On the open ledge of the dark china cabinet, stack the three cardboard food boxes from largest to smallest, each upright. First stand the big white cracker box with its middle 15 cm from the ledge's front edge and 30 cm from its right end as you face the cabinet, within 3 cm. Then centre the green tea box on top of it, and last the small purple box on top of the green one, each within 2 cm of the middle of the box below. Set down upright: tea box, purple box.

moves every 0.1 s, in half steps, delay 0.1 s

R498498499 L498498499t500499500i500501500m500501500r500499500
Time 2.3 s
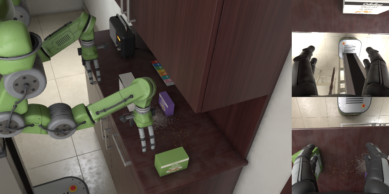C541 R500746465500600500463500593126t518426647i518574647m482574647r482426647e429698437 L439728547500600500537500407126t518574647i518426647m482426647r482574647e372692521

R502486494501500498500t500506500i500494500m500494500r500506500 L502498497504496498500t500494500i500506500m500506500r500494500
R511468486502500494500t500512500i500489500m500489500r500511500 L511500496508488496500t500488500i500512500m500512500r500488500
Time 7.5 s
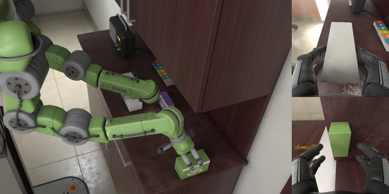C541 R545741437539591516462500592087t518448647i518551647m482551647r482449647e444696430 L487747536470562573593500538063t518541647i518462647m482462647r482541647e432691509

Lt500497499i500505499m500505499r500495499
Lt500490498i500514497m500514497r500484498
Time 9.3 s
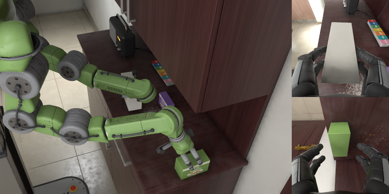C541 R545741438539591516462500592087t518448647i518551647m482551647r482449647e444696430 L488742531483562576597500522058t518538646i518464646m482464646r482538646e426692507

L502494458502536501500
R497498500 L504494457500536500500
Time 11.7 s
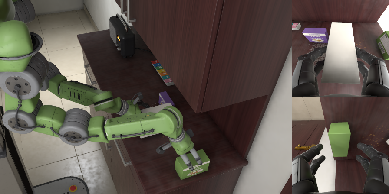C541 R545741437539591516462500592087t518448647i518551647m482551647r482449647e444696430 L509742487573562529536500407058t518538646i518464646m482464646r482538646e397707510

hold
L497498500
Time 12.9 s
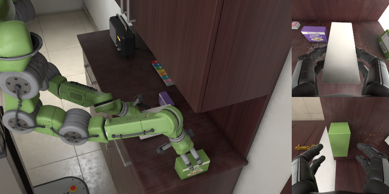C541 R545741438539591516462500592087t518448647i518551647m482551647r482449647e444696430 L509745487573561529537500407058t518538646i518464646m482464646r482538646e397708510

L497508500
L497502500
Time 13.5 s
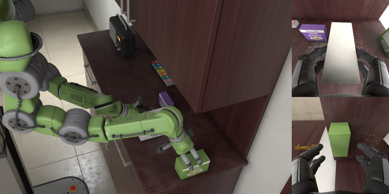C541 R545741438539591516462500592087t518448647i518551647m482551647r482449647e444696430 L509747487573561529536500407058t518538646i518464646m482464646r482538646e397708510

hold
L496496502
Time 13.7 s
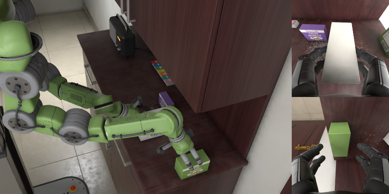C541 R545741438539591516462500592087t518448647i518551647m482551647r482449647e444696430 L509747487573561529536500407058t518538646i518464646m482464646r482538646e397708510

hold
hold
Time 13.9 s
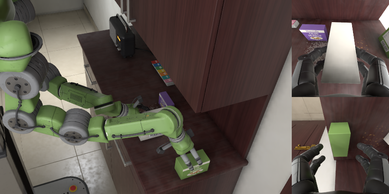C541 R545741437539591516462500592087t518448647i518551647m482551647r482449647e444696430 L509747488573562529536500407058t518538646i518464646m482464646r482538646e397708511

hold
L497498500500500500500t500492499i500512498m500512498r500488498
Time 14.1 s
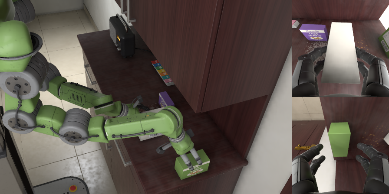C541 R545741438539591516462500592087t518448647i518551647m482551647r482449647e444696430 L509747488573561529536500407058t518538646i518464646m482464646r482538646e397708511

Lt500500501i500501500m500501500r500499500
Lt500501500i500499500m500499500r500501500
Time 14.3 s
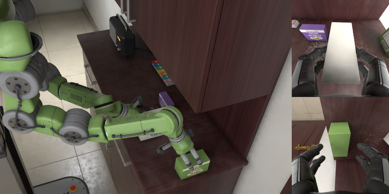C541 R545741438539591516462500592087t518448647i518551647m482551647r482449647e444696430 L509747488573562529536500407059t518539646i518464646m482464646r482539646e397708510

Lt500501500i500499500m500499500r500501500
Lt500501499i500499500m500499500r500501500
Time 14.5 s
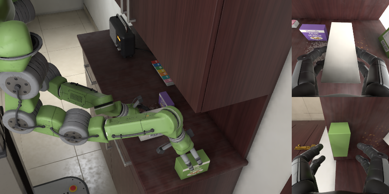C541 R544741437539591516462500592087t518448647i518551647m482551647r482449647e444696430 L509747488573562529537500407063t518541647i518462647m482462646r482540646e397708510

L496496502t500502500i500498500m500498500r500502500
L493484499t500508500i500490500m500490500r500508500
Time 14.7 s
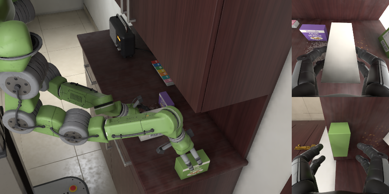C541 R544741437539591516462500592087t518448647i518551647m482551647r482449647e444696430 L509747488573562529536500407064t518541646i518461647m482461646r482541646e397708510

L487472497t500513500i500485500m500485500r500514500
L484460495r500511500
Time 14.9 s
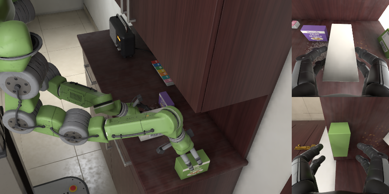C541 R545741437539591516462500592087t518448647i518551647m482551647r482449647e444696430 L508744487574561529536500407074t518546646i518456647m482456647r482545647e397708511

L481454495t500506500
L481448495
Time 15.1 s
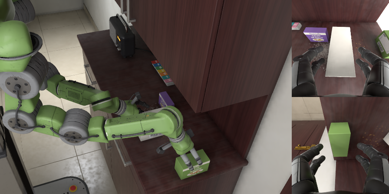C541 R544741437539591516462500592087t518448647i518551647m482551647r482449647e444696430 L506740486573562529536500407090t518554646i518448647m482448647r482553647e396707511

L482450496
L485454496
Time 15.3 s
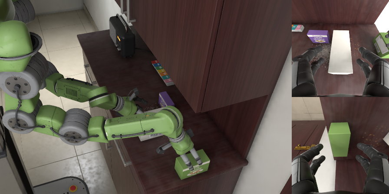C541 R544741437539591516462500592087t518448647i518551647m482551647r482449647e444696430 L504733486574561529536500407092t518554646i518447647m482446646r482554647e395705511

L487466497
L493480499
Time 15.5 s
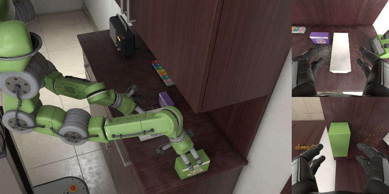C541 R544741437539591516462500592087t518448647i518551647m482551647r482449647e444696430 L503730485573562529536500407092t518554646i518446647m482446646r482554646e395705511

hold
hold
